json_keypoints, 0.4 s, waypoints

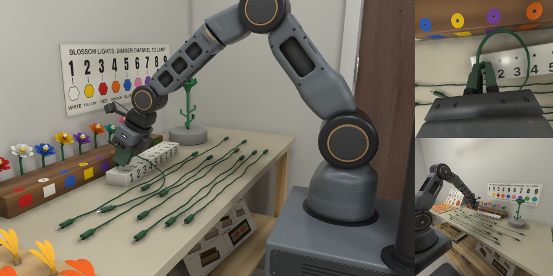R 607 31 69, 48 2 -88, 3 -100 -1, 10. Base. Camera 51 790 366, 37 -89 -25, -92 -38 0
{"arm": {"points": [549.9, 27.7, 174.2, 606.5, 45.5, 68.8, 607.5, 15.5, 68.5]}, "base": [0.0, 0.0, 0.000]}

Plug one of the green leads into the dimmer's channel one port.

{"arm": {"points": [549.8, 27.4, 163.5, 605.8, 40.4, 57.7, 606.5, 20.0, 57.5]}}
